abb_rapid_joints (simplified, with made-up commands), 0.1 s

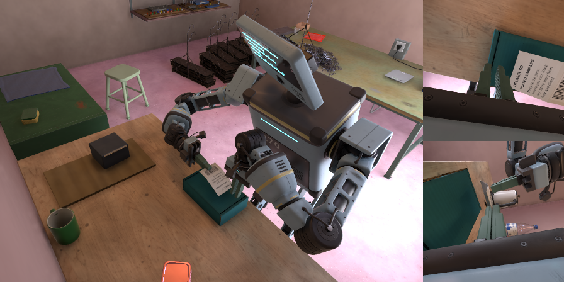R joints 58 57 -43 122 -45 44 23, 399 -100 1037, -2 99 -11, 0 11 99, 0. L joints 104 18 -66 119 82 -113 96, 393 42 1029, 14 0 -99, 1 -100 1, 10. Torso joints 430. Base. Camera 902 460 1772, -52 -57 -63, -77 64 5
T_ROB_R: MoveAbsJ [58.4,57.4,-42.6,121.5,-45.2,44.3,22.6], v10, fine, tool0;
T_ROB_R: g_MoveTo 0.0;
T_ROB_L: MoveAbsJ [103.5,17.8,-66.4,118.8,82.0,-113.4,96.3], v10, fine, tool0;
T_ROB_L: g_MoveTo 10.2;
Set_torso [430.4];
Set_base [0.0,0.0,0.0];

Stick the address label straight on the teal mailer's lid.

T_ROB_R: MoveAbsJ [58.1,57.4,-42.6,121.3,-45.2,44.4,22.2], v20, fine, tool0;
T_ROB_R: g_MoveTo 0.2;
T_ROB_L: MoveAbsJ [103.8,17.9,-66.7,118.8,82.2,-113.1,96.4], v20, fine, tool0;
